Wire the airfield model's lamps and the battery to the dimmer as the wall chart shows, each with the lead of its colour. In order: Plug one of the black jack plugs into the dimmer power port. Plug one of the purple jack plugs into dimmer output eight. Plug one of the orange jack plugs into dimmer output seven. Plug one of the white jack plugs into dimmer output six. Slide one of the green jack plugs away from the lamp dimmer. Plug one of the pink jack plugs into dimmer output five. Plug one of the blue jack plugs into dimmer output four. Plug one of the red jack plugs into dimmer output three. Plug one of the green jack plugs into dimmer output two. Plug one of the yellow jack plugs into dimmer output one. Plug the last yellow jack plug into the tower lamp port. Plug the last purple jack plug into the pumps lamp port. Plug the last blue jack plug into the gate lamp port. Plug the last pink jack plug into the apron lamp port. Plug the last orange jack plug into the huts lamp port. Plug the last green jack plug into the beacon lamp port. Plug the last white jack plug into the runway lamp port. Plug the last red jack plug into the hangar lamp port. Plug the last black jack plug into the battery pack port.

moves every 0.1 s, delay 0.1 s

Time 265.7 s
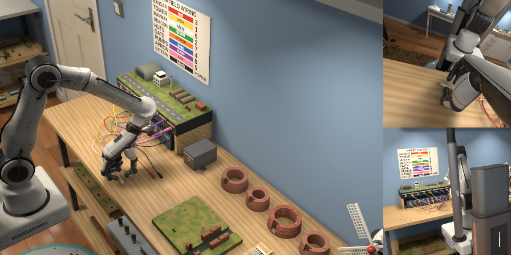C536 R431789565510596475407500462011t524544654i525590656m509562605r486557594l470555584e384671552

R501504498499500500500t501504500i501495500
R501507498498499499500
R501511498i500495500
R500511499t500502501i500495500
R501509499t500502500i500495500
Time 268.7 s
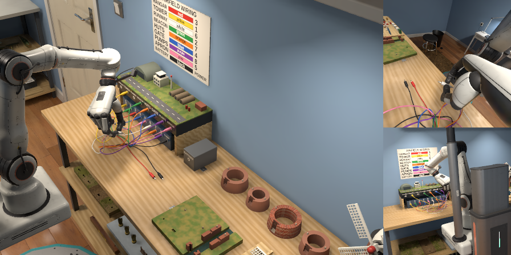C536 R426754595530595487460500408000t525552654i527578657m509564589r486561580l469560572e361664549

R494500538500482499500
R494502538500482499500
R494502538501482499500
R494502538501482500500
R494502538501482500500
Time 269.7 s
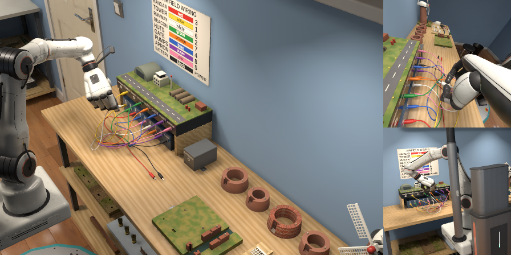C536 R419754640535593509527499404000t525552654i527578657m509564589r486561580l469560572e358667562

R495511536502481500500
R497513533502482500500
R501514528502484499500
R505514520502488499500
R507513512501492500500
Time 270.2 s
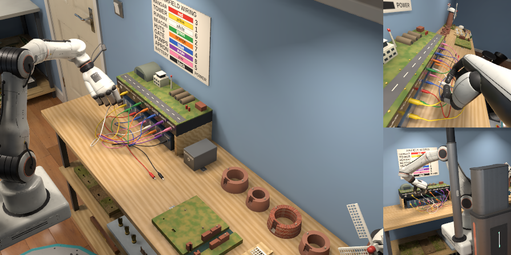C536 R417760659531593519555499416000t525552654i527578657m509564589r486561580l469560572e357669568

R508510506501495500500
hold
hold
Rt501507497i500493496
Rt501504498i500496498
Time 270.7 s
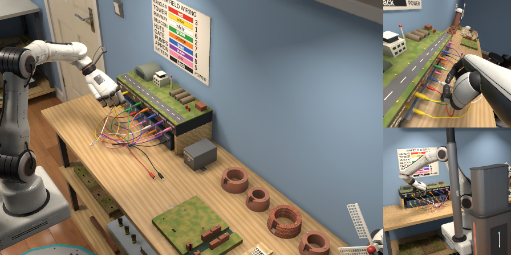C536 R419763662530593522559500420000t525552654i527578657m509564589r486561580l469560572e357670569

Rt501503499i500497499
Rm500500501
R502500497
Rt501505498i501496498m500499501
hold
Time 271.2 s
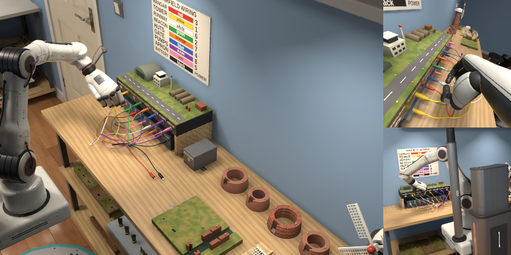C536 R419763662530593522559500420000t525552654i526578657m509564590r486561580l469560572e357670569

hold
R507500502498501503500
R513500506496502506500
R518501510495502508500i500495498r499500500
R518501510495501507500t501506497i501494497
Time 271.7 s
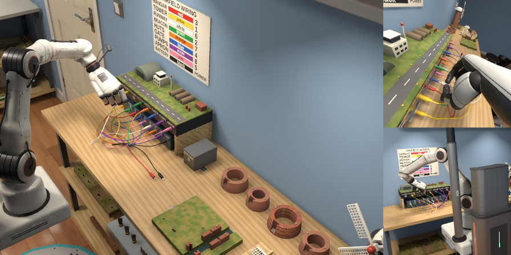C536 R422763664525595518558500418000t525552654i527578657m509563590r486561580l469560572e359672572

R514501507496501504500t501507497i501493497
R510501504i501493496m500501499
R507500501t501509496i501492496
R505500499t501508496
R504500499t501505498i501495498r500501499
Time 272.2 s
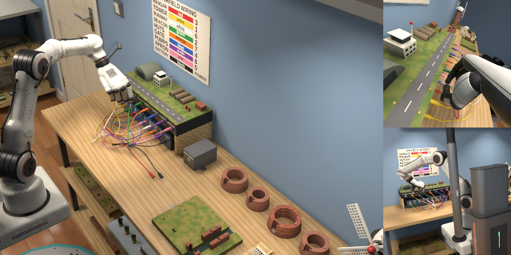C536 R427763668520597513556499417000t525552655i526577657m509564589r485561580l469560572e364677580

R503501499i501496498
R503501499m500499501r501500500
hold
Rt501505498
Rt501506497i501494497r499500500
Rt501507497m500501499
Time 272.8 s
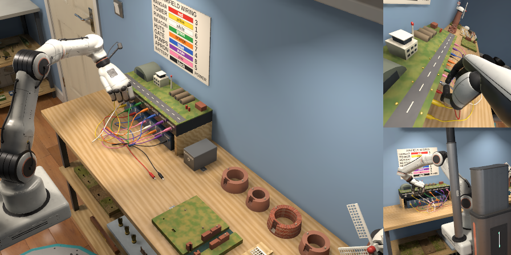C536 R428763668521597513557499418000t525552655i526578657m509563590r486561580l469560572e365677581

R502500498t502511495i502489494m500500501l501499501
R504500499t502517491i503484490r500500501
R505501500t503520490i504482489r499500500
Ri503481489m500500499r500500499
R503501500i502481488l500501499
R504501499m500501499r500501499
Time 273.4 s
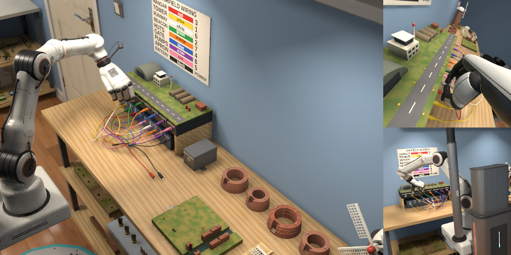C536 R428763669521597513557499418000t524553655i526577657m509563590r485561580l469559573e365678581

R504501499
R506501501
R507501502
R508501502
R508501502500499500500
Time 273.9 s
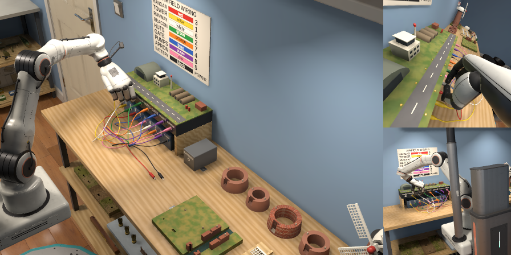C536 R429763670520597513556499417000t524553655i526577657m509564589r486561580l469560572e366679582

R507501502
hold
hold
R502500498t504515493i503485492
R499500495t501505498i501495498
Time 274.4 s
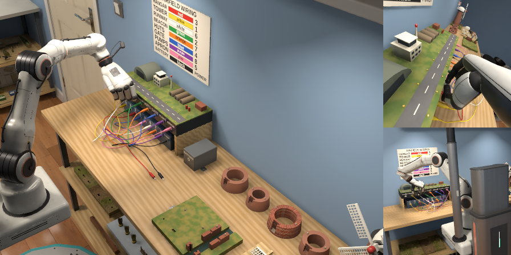C536 R430763670520597514556500417000t523553655i526577657m509564589r486561580l469560572e366679583

R499500496t499499500i499500500
R499501497t498499499i498501499
Rt499498499i499502499
Rt500497500i499503500
R501501497t500494500i498507500m500499502r500499502l500499502
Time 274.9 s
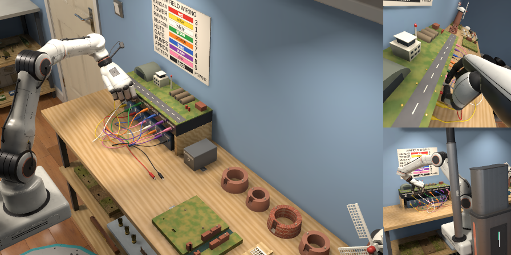C536 R429763670520597514557500418000t523551655i527579657m509564589r486561580l469560572e366678582

Rt501492500i498511499m500499508r500500505l500500504
Rt501495500i499508499m500497511r500497508l500498505
R500500497m500499510r500499504l501497508
Rm500500507r500496506
Rr500497505l501500502
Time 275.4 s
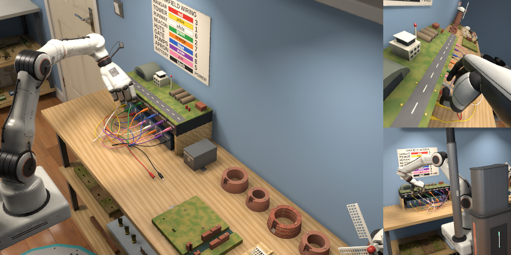C536 R429763670520597514557500418010t524544655i525590656m509561599r486559586l468558577e365678582

Ri500499500m500500503l501500502
Rr500500503l501500502
R498498494500501500500r500501502
R492491490500502500500l501499502
R490484483500506500500
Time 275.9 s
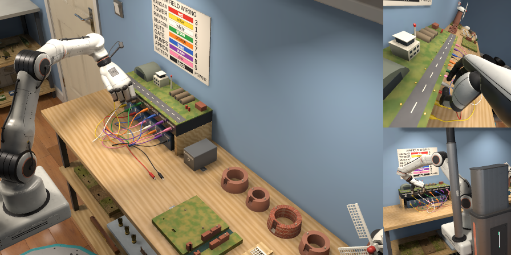C536 R428762669520597513556500417011t524544655i525590657m509562605r486556593l470556583e365678581

R493481475500511500500
R501483469500515500500
R509485464500518500500
R515489461500519501500
R517494460500519501500
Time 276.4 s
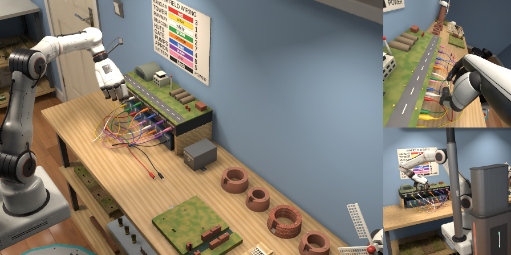C536 R425754658523597511540501408011t524544655i525589657m509562605r486557594l470555585e364674575

R518497460500519500500
R518498460499519500500
R518499459499519500500
R518501459500519500500
R518501459500519500500
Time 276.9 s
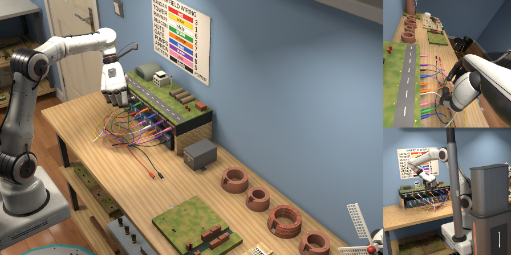C536 R434750636526596504502503400011t524544655i525589657m509562605r486557594l470555585e368671569

R519502459499519500500
R518502460499519500500
R518503460499519499500
R518503460499518499500
R518505460500518500500
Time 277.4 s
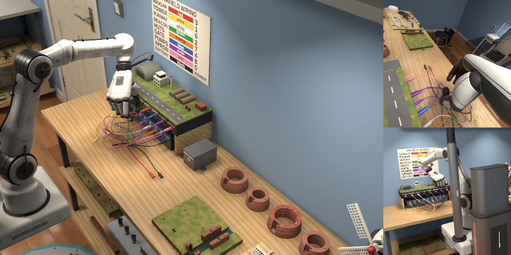C536 R442750616527596497471505405011t524544655i525589657m509562605r486557594l470555585e373671563

R517508461500519500500
R517512462499519499500
R516517465499518499500
R514523467500518499500
R512528471500518499500
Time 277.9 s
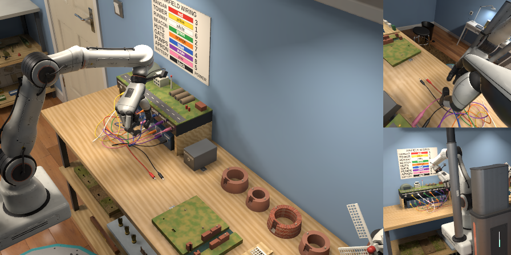C536 R452755593526596487437506423011t524544655i525589657m509562605r486557594l470555585e381672559

R511533475500518500500
R510537478500514500500
R510543478500508500500
R508543481
R507540485500500499500
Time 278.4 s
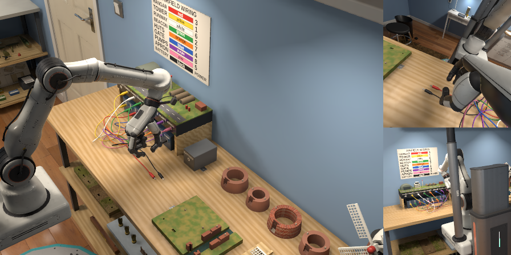C536 R457771581522596480418506443011t524544655i525589657m509562605r486557594l470555585e391677558

R504531490
R502523495
R501514498
R500507499
hold
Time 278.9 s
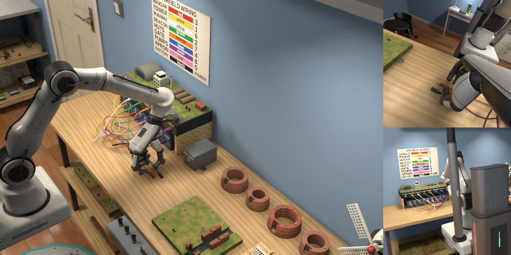C536 R459789575522595479417507444011t524544655i525589657m509562605r486557594l470555585e396680559

hold
hold
hold
R502502500
R502502501
hold
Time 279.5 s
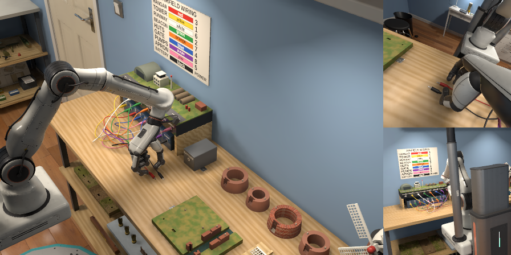C536 R459789575522595480418507444011t524544655i525589657m509562605r486557594l470555585e396680559

hold
hold
R500504497t500505500i500495500
R499507496
R499510497i501495500
R500511499t500503500i501495500
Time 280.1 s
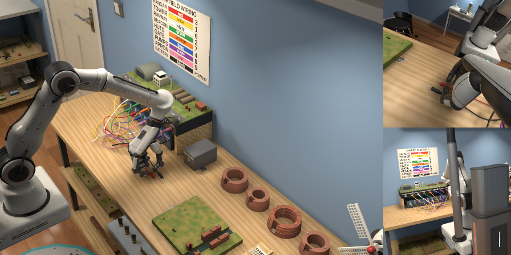C536 R459791574522595480418507444004t524548655i525585657m509562605r486557594l470555585e396680559

R501509499i501495500
R500506499t500503500i500495500
Rt500503500i500495500
R501502500t500499500i500495500
Rt501504498i501495498m499500499r500501499l500500499
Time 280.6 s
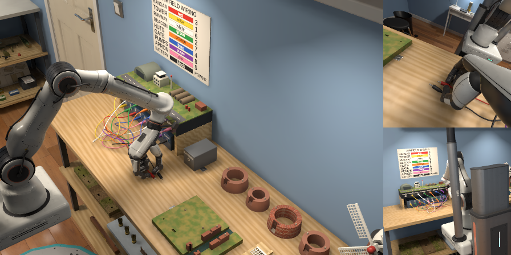C536 R459794574522595480418507444000t524551655i526579657m509562605r486557594l470555585e397681560

Rt501511495i502491495m500500496r500500496l500500496
Rt502516493i503488492m500499495r500500496l501500496
Ri502488493m500500495r500500496l501501496
Rm500500495r500500496l501501496
R500499499t501509496i501492496m500500496r500501496
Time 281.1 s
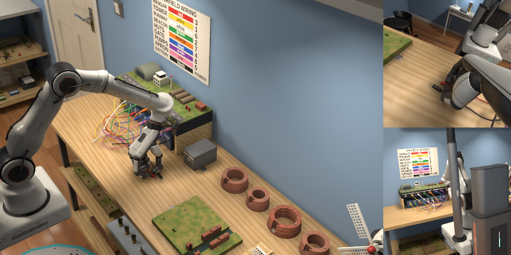C536 R459794574522595480418507444000t525552654i526577656m509561599r486557589l470556580e397681560

R500494499i502491496m500500496r500501496l500501497
R500487500500498500500t501506498i501495498m500500496r500501496l500501497
R499481501500496501500t500505498i500496498m500500496r500501496l500501497
R495475504500493501500m500500496r499501496l500501497
R490470507499491500500m500501497r499502498l500501498
